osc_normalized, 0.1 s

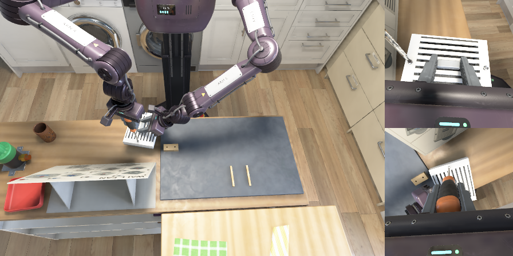R 468 -175 239, 0 0 -100, -41 -91 0, 29. L 400 -156 103, -16 -76 -63, -98 21 0, 39. Base. Camera 916 -11 1000, -48 6 -87, 6 100 4

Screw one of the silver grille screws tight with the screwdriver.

[-0.002, -0.003, 0.000, 0.001, -0.002, -0.316, 1.00, 0.000, 0.000, 0.000, 0.000, 0.000, 0.000, 0.46, 0.000, 0.000, 0.000]
